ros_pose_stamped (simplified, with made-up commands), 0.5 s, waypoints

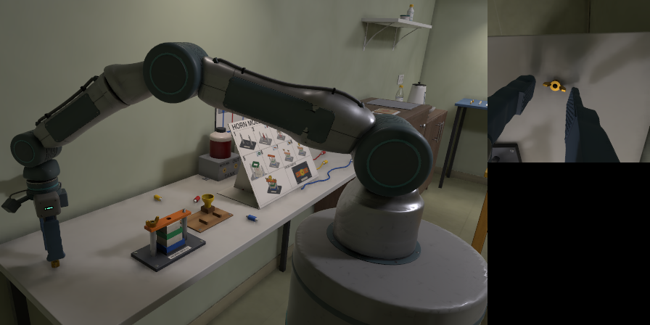R 591 458 43, 0 -1 -100, 100 -9 0, 50. Base. Camera -284 595 542, 73 -60 -33, -62 -78 5
pose: {position: {x: 0.5913, y: 0.4577, z: 0.0433}, orientation: {x: 0.737, y: 0.676, z: -0.005, w: 0.003}}
gripper: {position: 0.0499}
base: {forward: 0.0000, left: 0.0000, turn_left: 0.000}

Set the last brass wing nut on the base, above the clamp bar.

pose: {position: {x: 0.5871, y: 0.4572, z: 0.0156}, orientation: {x: 0.737, y: 0.676, z: -0.005, w: 0.003}}
base: {forward: 0.0006, left: 0.0008, turn_left: 0.000}
